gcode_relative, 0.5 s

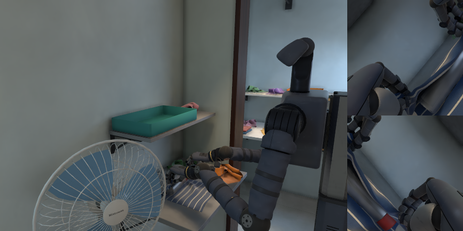R 553 -33 844, 51 -2 -86, 82 29 49, 0, tips 15 45 122, 19 59 126, 4 56 124, -12 51 122, -28 53 109. L 556 137 844, 51 -1 -86, -81 33 -49, 0, tips 14 -47 122, 17 -59 126, 4 -52 124, -12 -49 121, -27 -51 109. Base. Camera -50 1109 1419, 52 -83 -21, -85 -53 0

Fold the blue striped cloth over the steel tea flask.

T1 G91 G1 X-22.1 Y0.0 Z-34.4 A-0.2 B-3.6 C0.0 S0.0
T2 G91 G1 X-21.4 Y-0.1 Z-34.3 A0.0 B-3.9 C-0.1 S0.0
T2 M100 (little) 0.1 0.9 0.0
